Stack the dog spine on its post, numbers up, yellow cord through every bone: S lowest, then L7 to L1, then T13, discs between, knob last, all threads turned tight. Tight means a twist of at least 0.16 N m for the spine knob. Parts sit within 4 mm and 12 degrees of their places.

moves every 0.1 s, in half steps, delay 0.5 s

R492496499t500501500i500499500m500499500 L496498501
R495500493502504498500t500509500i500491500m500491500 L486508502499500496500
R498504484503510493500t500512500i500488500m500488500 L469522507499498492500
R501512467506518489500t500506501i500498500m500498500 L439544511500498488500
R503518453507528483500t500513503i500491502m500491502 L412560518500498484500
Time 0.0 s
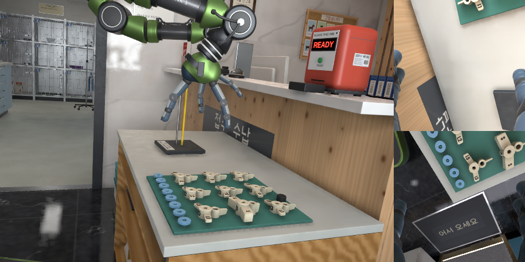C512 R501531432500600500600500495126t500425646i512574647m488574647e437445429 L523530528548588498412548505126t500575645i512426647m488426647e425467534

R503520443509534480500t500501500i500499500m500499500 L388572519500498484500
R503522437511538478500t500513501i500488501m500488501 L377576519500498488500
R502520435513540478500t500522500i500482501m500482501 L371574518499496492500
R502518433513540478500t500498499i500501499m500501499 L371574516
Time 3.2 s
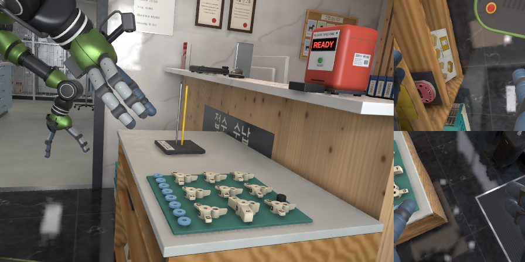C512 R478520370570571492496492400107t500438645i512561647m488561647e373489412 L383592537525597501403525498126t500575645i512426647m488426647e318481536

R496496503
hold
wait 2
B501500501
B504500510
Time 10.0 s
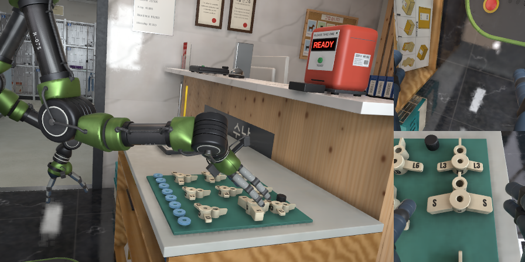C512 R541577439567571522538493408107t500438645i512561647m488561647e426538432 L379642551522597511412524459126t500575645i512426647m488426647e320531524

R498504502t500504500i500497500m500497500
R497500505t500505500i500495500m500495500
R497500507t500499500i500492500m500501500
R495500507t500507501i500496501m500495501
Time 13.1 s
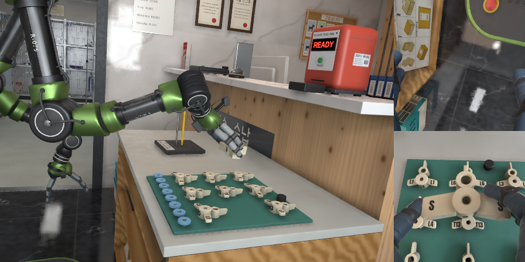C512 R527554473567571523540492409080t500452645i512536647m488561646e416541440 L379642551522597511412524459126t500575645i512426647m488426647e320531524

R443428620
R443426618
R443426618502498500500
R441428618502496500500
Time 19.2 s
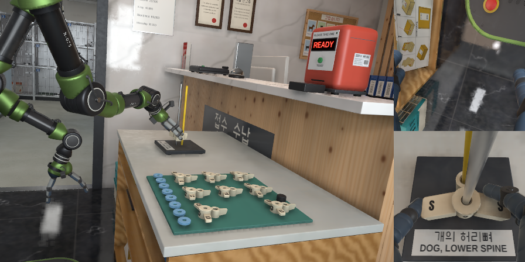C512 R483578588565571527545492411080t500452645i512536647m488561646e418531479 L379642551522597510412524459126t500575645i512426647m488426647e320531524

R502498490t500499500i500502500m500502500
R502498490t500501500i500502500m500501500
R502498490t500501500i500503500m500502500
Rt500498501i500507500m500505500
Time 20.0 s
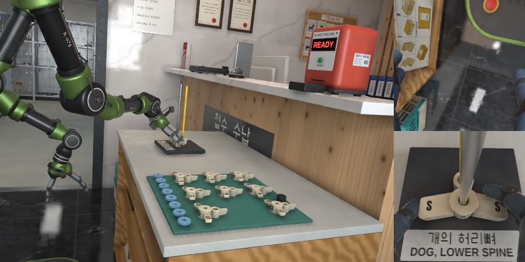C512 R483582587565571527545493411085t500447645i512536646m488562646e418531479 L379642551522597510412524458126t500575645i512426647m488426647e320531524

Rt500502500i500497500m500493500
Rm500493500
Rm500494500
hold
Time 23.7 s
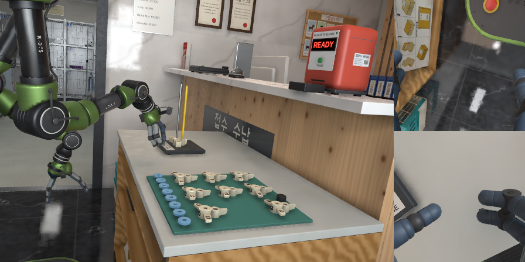C512 R474576534540592502482510402038t500472630i512528631m488526631e403542445 L379642551522597510412524459126t500575645i512426647m488426647e320531524

R510494395508542527500
R510498391508542527500t500497502
R511504385506538523500
R512514379503532520500
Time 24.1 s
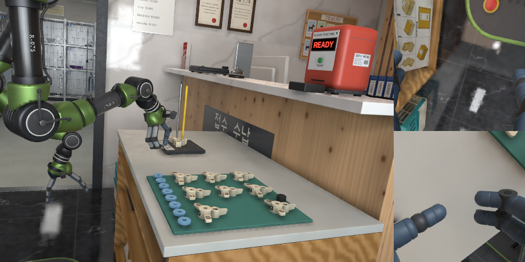C512 R476575518526597499459510409027t500478627i512523629m488522629e399542439 L379642551522597510412524459126t500575645i512426647m488426647e320531524

R509520385502522514500
R508522404501514508500
R504518431
R504512457
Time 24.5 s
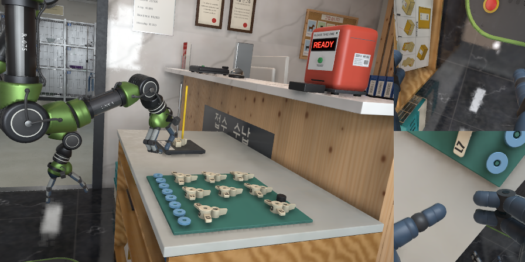C512 R477575501510599499439506421029t500477629i512523630m488523630e395542436 L379642551522597510412524459126t500575645i512426647m488426647e320531524

R500508476
hold
hold
hold
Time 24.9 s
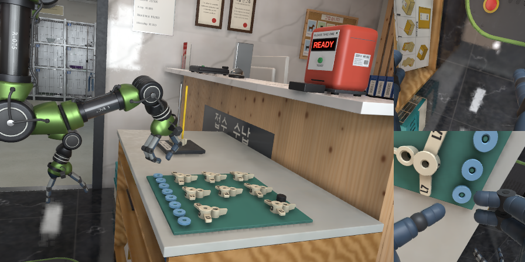C512 R479577483501600501427501431030t500476629i512523630m488523630e390542435 L379642551522597510412524459126t500575645i512426647m488426647e320531524

hold
hold
hold
R502500502
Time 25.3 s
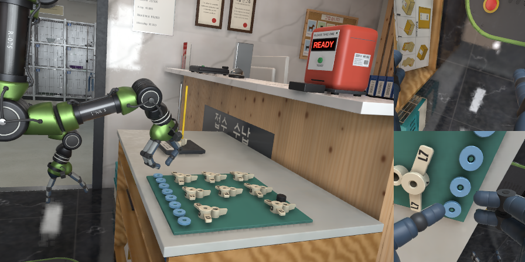C512 R479579478500600500427501432030t500476629i512523630m488523630e388541434 L379642551522597510412524459126t500575645i512426647m488426647e320531524

hold
R500500502
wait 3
R502508498500506500500
R501518496500512500500
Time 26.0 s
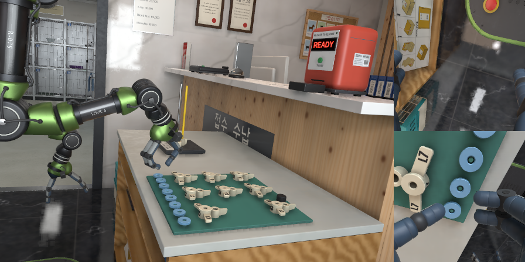C512 R479579478501600500427501432030t500476629i512523630m488523630e388541435 L379642551522597510412524459126t500575645i512426647m488426647e320531524

R503532493500518502500
R501540492500518502500
R501542494
R499540496
R500532498
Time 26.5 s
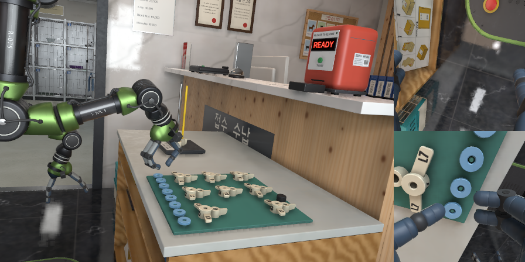C512 R479580478501600500426501433030t500476629i512523630m488523630e388541434 L379642551522597510412524459126t500575645i512426647m488426647e320531524

R500524500
hold
hold
R498502500
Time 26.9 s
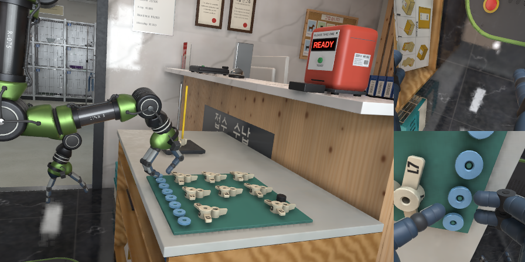C512 R480585477499600500420500439030t500476629i512523630m488523630e387541434 L379642551522597510412524459126t500575645i512426647m488426647e320531524

Rt500504500i500496500m500496500
Rt500505500m500495500
Rt500505500i500496500
Rt500505500i500496500m500495500
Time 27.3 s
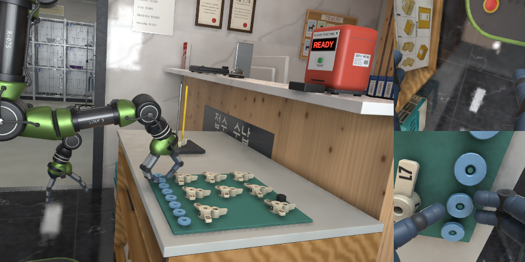C512 R480590477499600500420500440030t500476629i512523630m488523630e386541434 L379642551522597510412524459126t500575645i512426647m488426647e320531524

Rt500505500i500496500m500495500
Rt500501500i500500501m500499500
Rt500502498i500499499m500499499
Rt500502498i500498499m500498498
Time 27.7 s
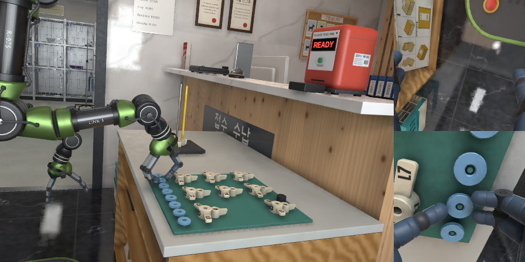C512 R480590477500600500420500440025t500479629i512521630m488520630e386541434 L379642551522597510412524459126t500575645i512426647m488426647e320531524

hold
Rt500503499i500497499m500497499
hold
hold
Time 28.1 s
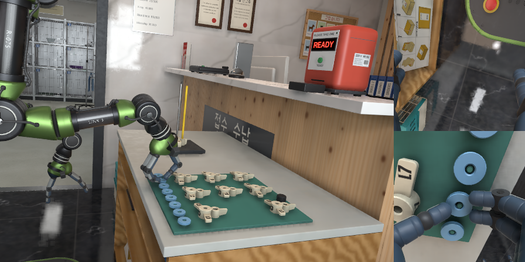C512 R480590477500600500420500440018t500483630i512518631m488518631e386541434 L379642551522597510412524459126t500575645i512426647m488426647e320531524

R500486498
R500470500
R501438508500498498500
R501414520500494498500
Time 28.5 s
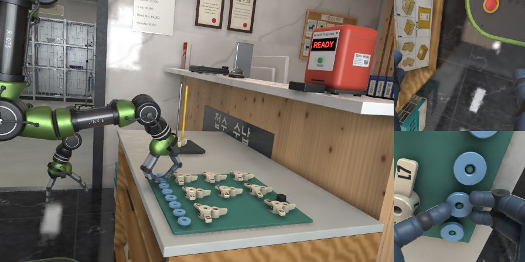C512 R480590477500600500420500440018t500483629i512518630m488518630e386541434 L379642551522597510412524459126t500575645i512426647m488426647e320531524

R502400550500482498500i500498499m500498499
R502398579500470498500t500502499
R504402603500462498500t500503499
R503406615499458496500
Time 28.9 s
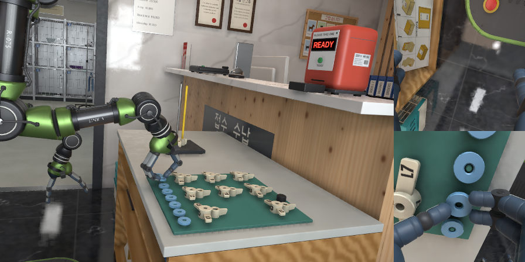C512 R480587477500600500420500440018t500483629i512518630m488517630e386541434 L379642551522597510412524459126t500575645i512426647m488426647e320531524

R504408619499456496500
R502410621501454496500
R502410621502454498500
R502410621502454498500
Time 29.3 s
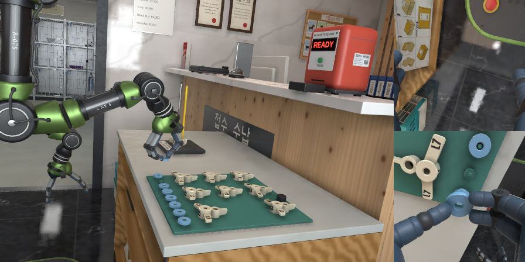C512 R480572485501600500427501432018t500483629i512518630m488517630e391542435 L379642551522597511412524459126t500575645i512426647m488426647e320531524

R502410621502454498500
R502408619501454496500
R502410619501454496500
R502408619501454496500
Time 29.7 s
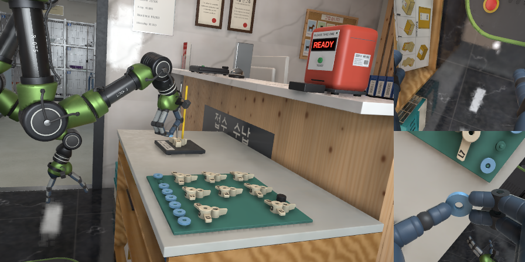C512 R481558504504600500445502416018t500483629i512518630m488517630e405542443 L379642551522597511412524459126t500575645i512426647m488426647e320531524

R502410619501456496500
R502410619501456496500
R502412621501456496500
R503416625501456496500
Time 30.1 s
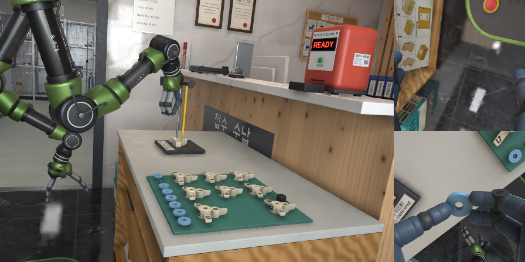C512 R481543524505600501468503405018t500483629i512518630m488517630e419538457 L379642551522597510412524459126t500575645i512426647m488426647e320531524

R501424629501458496500
R502434633502460498500
R503448637502464498500t500503498
R502462635502468498500t500504498
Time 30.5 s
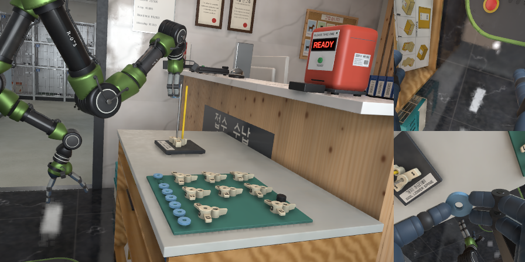C512 R482529543507600503493503400018t500483629i512518630m488517630e430530473 L379642551522597510412524459126t500575645i512426647m488426647e320531524

R502476617502474498500
R500486591502480498500
R501492559504488497500
R499496536
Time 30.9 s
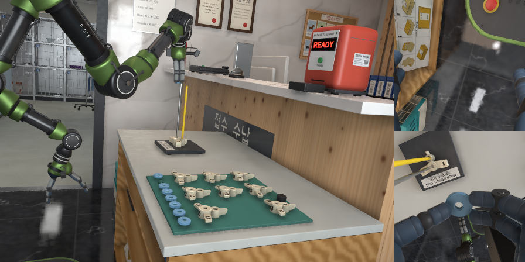C512 R483519561508600504514503401018t500483629i512518630m488517630e439518489 L379642551522597510412524459126t500575645i512426647m488426647e320531524

R500498516
Rt500503499i500498500m500498500
hold
hold
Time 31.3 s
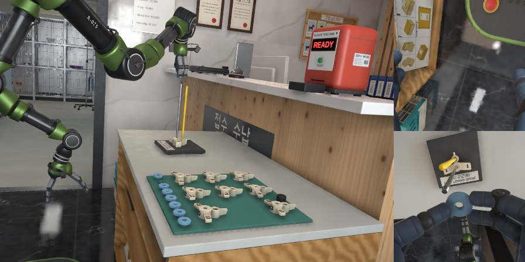C512 R483514583508600505530503405018t500483629i512518630m488517630e442504501 L379642551522597510412524459126t500575645i512426647m488426647e320531524

Ri500498499m500498499
hold
hold
hold
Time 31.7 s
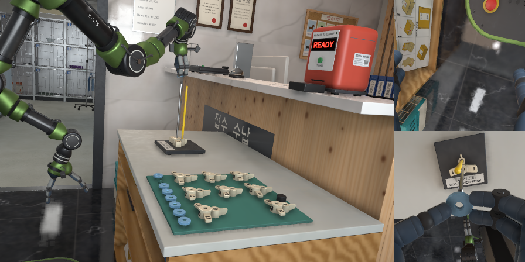C512 R483514586509599507532504405018t500483629i512518630m488518631e442501503 L379642551522597510412524459126t500575645i512426647m488426647e320531524

R499498494
hold
hold
hold
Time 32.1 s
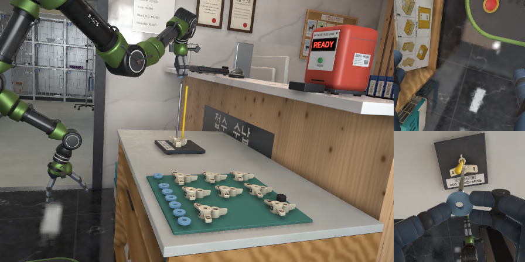C512 R483514586509599507532504405018t500483629i512518631m488518631e442502503 L379642551522597510412524458126t500575645i512426647m488426647e320531524

hold
R504506499500498500500
R508516499
R508522499
R504526499
R500530498503500495500
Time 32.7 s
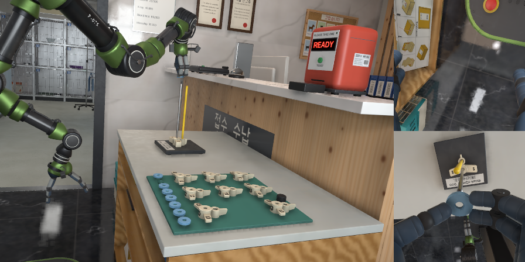C512 R483514586509599507532504405018t500483629i512518631m488518631e442502503 L379642551522597510412524459126t500575645i512426647m488426647e320531524

R498534498507500493500
R497540496510498488500
R497542496516498483500
R497546494517498479500
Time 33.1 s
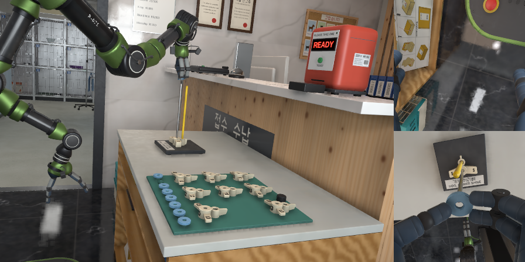C512 R484516586509599507533504406018t500483629i512518631m488518631e443502503 L379642551522597510412524459126t500575645i512426647m488426647e320531524

R497546494519498479500
R497546494519498479500
R497550494519498479500
R497568496514498484500
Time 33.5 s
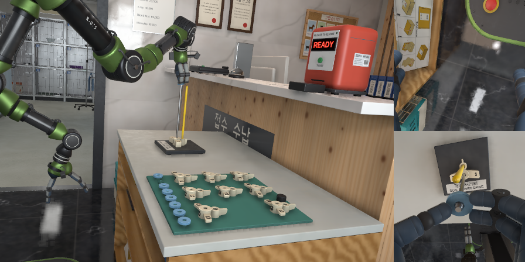C512 R485521587512599510533505406018t500483629i512518631m488517631e441506501 L379642551522597510412524459126t500575645i512426647m488426647e320531524

R497588496
R497608496503498495500t500503498m500498499
R497620496
R497626496
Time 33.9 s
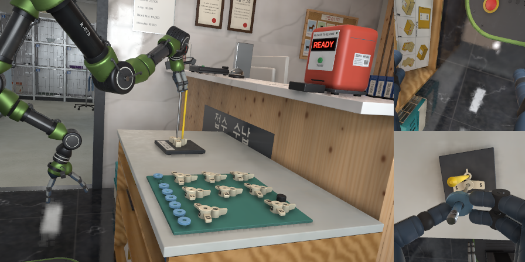C512 R485530586523595521535511407018t500483629i512518631m488517631e436515494 L379642551522597510412524458126t500575645i512426647m488426647e320531524

R497630496
R497628496
R499624496i500497499
R499604496
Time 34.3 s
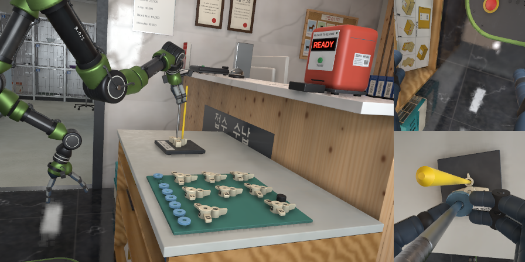C512 R485544586528593525537514408018t500483629i512518631m488517631e431522488 L379642551522597510412524459126t500575645i512426647m488426647e320531524

R500582498
R500556498
R500534498i500498499
R500516498t500501500i500499500m500499500
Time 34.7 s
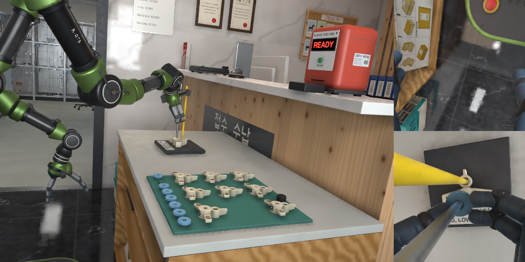C512 R484562586529592525537514408017t500483629i512519631m488517630e429525484 L379642551522597510412524459126t500575645i512426647m488426647e320531524

Rt500499500i500501500m500501500
Rt500498500i500503500m500503500
Rt500496500i500504500m500504500
R498498498t500493500i500505500m500506500
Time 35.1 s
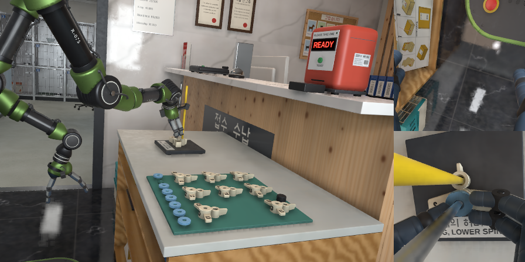C512 R484578586529592525537514408017t500483629i512518631m488517630e428526484 L379642551522597510412524459126t500575645i512426647m488426647e320531524

Ri500503500
hold
hold
R500490498
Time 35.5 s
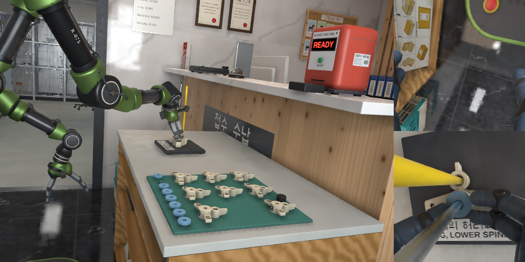C512 R485579586529592525537514408020t500482629i512520631m488518630e428526484 L379642551522597510412524459126t500575645i512426647m488426647e320531524

R500482498
R500474498
R499472496
R497478496
hold
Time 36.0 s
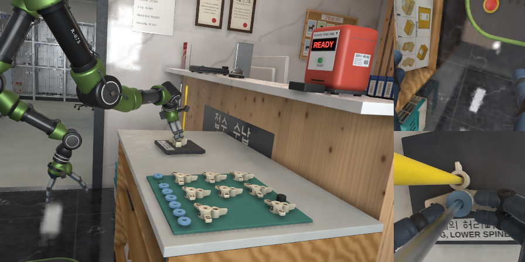C512 R484579586529592525537514408030t500476629i512523631m488523630e428526484 L379642551522597510412524459126t500575645i512426647m488426647e320531524

hold
hold
hold
hold
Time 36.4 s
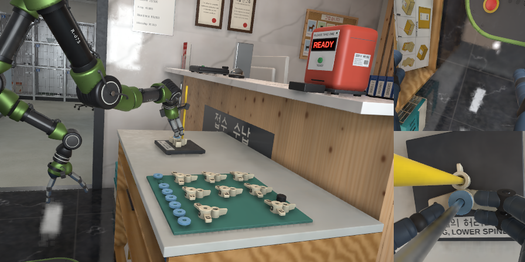C512 R484576586529592525537514408031t500476629i512523631m488523630e428526483 L379642551522597510412524459126t500575645i512426647m488426647e320531524

R500498500
hold
R500498500
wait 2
Rt500498503i500502502m500502503
Rt500487511i500513510m500513511
Rt500469517i500531516m500531517
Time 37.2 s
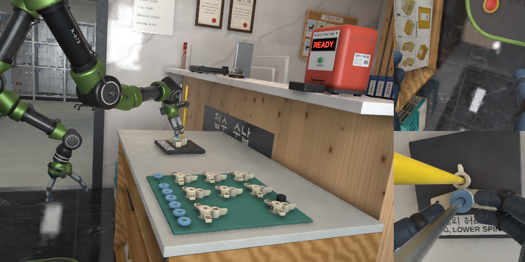C512 R484575586529592525537514408031t500476629i512523631m488523630e428526484 L379642551522597510412524459126t500575645i512426647m488426647e320531524

Rt500457514i500539514m500539514
Rt500463507i500534507m500534507
Rt500478500i500520501
Rt500490498i500512498m500512498
hold
Ri500504499
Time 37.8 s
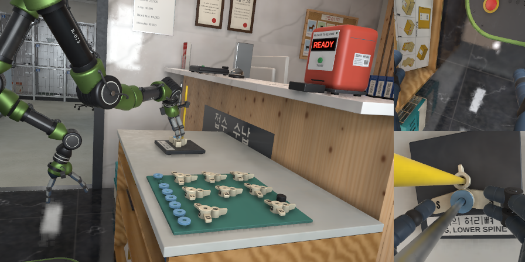C512 R484575587529592525537514408069t500456643i512542644m488543645e428526484 L379642551522597510412524459126t500575645i512426647m488426647e320531524

R487494494
R467488483m500501500
R443480460500500498500t500509500i500490500m500491500
R429472432499500496500t500508501i500497501m500497501
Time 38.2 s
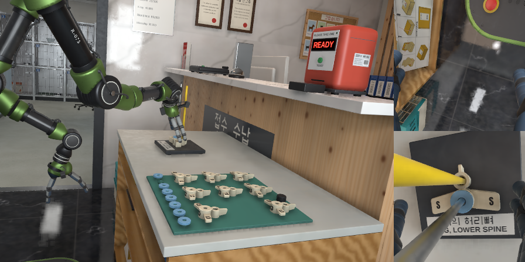C512 R484575587529592525537514408126t500426646i512571647m488571647e428526484 L379642551522597510412524459126t500575645i512426647m488426647e320531524

R438474400500500490500t500513504i500490503m500490503
R467482376500500484500t500503500i500496500m500496500
R499492359499502480500t500502499i500497499m500497499
R518498350497502478500t500498497i500500498
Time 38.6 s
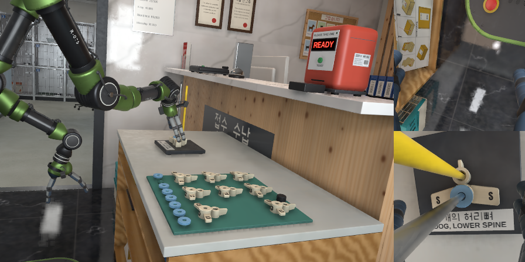C512 R483574586529592525537514408126t500425645i512574646m488574646e427527483 L379642551522597510412524459126t500575645i512426647m488426647e320531524

R527502348496502476500t500501499i500499499m500499499
R527502348496500476500t500507501i500494501m500495501
R529502348496500476500t500520502i500484502m500484502
R527502348498500476500t500503500i500497500m500498500
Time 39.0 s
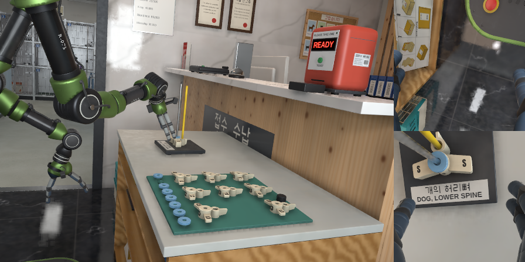C512 R474570570534590526538512408111t500436648i512564648m488564648e418535469 L379642551522597510412524459126t500575645i512426647m488426647e320531524

R528502350498500474500t500495499i500503499m500502499
R528502350496502474500t500489498
R528502350496502476500
R528502350496502476500
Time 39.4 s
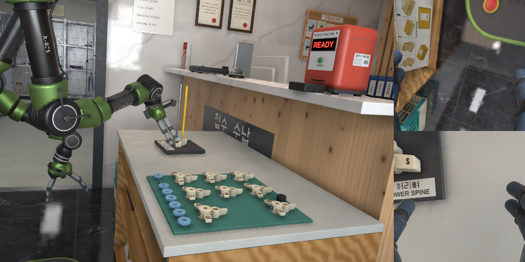C512 R478570546545586524539506408106t500439646i512561647m488562647e409541452 L379642551522597510412524459126t500575645i512426647m488426647e320531524

R528508350497502478500
R528516352497502482500
R526522369498502486500
R520526394
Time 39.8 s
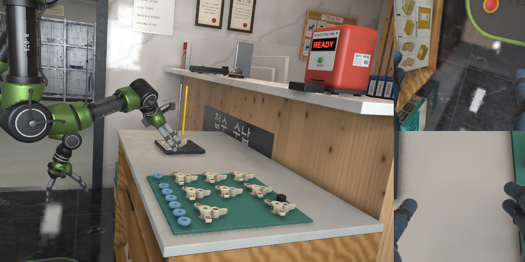C512 R483571522556579524539500408105t500438646i512561647m488561647e397542437 L379642551522597510412524459126t500575645i512426647m488426647e320531524

R515522423499500494500
R511518450
R506510471
hold
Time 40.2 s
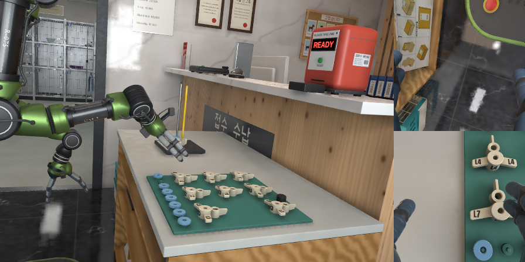C512 R488572498565573523539495408107t500437645i512561647m488561647e384540431 L379642551522597510412524459126t500575645i512426647m488426647e320531524

hold
hold
R500500500
hold
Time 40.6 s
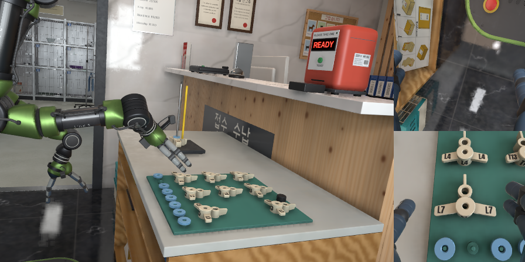C512 R491575486567571523539493408107t500437645i512561647m488561647e378539433 L379642551522597510412524459126t500575645i512426647m488426647e320531524

hold
hold
R500500500
hold
R500502502
hold
R500500500
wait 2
R502520498
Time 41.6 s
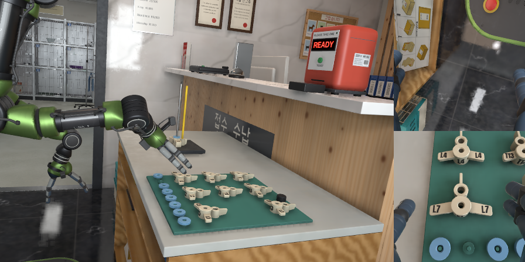C512 R491576485567571523538493408107t500437645i512561647m488561647e377539433 L379642551522597510412524459126t500575645i512426647m488426647e320531524

R503540495
R503552495
R501552496
R500542498
R500532500
R500518500
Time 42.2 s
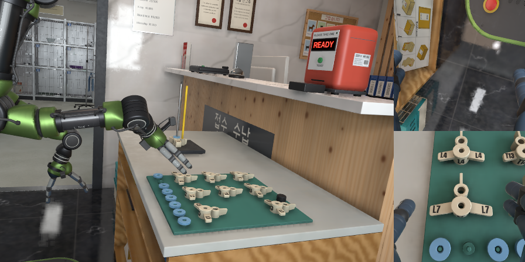C512 R491576485567571523538493408107t500437645i512561647m488561647e377539433 L379642551522597510412524459126t500575645i512426647m488426647e320531524

hold
hold
Rt500504500i500496500m500497500
Rt500505501i500497501
